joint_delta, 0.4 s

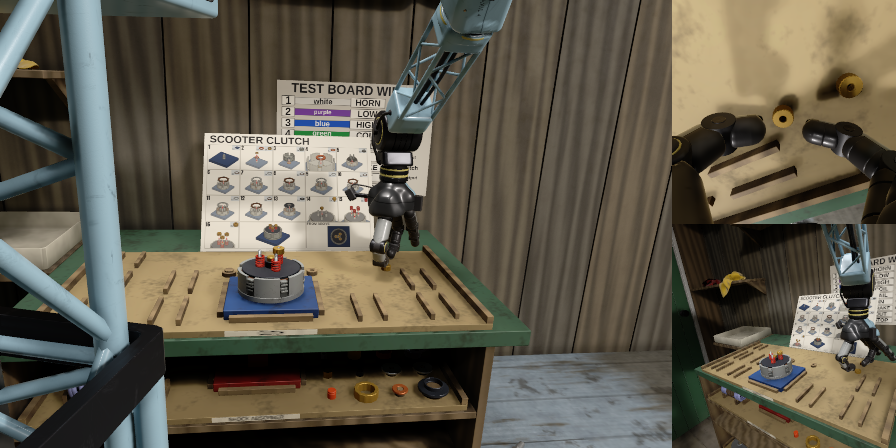R joints 52 92 51 78 98 -51 -143, 740 -262 34, 0 1 -100, 97 -23 0, 31, tips 0 -28 158, 30 125 157, 0 26 160, -30 125 157. Torso joints 799. Camera -281 -303 405, 95 15 -28, 16 -99 4

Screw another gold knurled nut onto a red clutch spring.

R496509495492494507502499t500501500i500499500m500500500r500500500
